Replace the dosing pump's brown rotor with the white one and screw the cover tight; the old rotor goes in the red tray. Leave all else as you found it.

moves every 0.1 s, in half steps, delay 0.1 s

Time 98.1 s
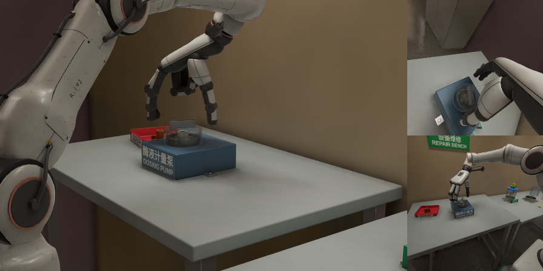C513 R489565600500600501408499538126t521493676i534640678m509640678r486557594l470555584e463501507

hold
hold
R500500496t500501500i500499500
R500514496t500507500i500493500m500494500
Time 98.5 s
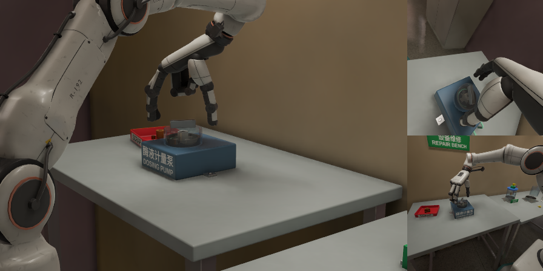C513 R488565600500600500408500538126t521493677i534640678m509640678r486557594l470555584e463501507

R500528498t500512500i500488500m500488500
R500534498t500512500i500488500m500488500
R498528498t500512500i500488500m500488500
R500516496t500512500i500487500m500488500
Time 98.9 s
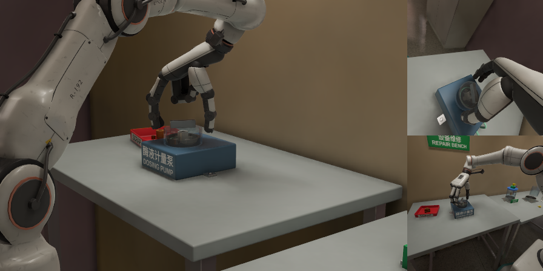C513 R488572600500600500408500538101t521505677i534627678m509628678r486557594l470555584e463501507

Rt500511500i500488500m500488500
Rt500510500i500489500m500488500
Rt501505500i499497500m500498499r500500499
Rt501522498i499490499m500492498r500500496l500501497
